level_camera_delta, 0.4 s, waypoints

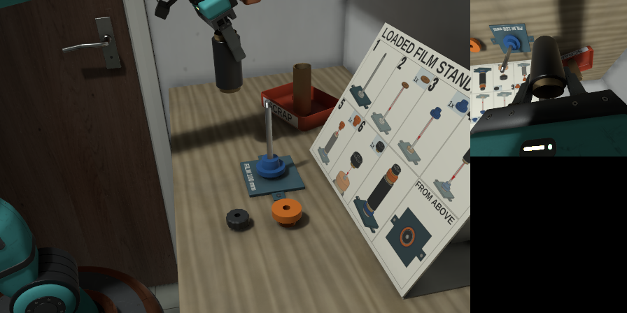R -28 295 881, 34 93 13, -34 -1 94, 56. Camera 1391, -4 53 85, 100 8 0

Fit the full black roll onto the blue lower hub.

R561457397499524500490
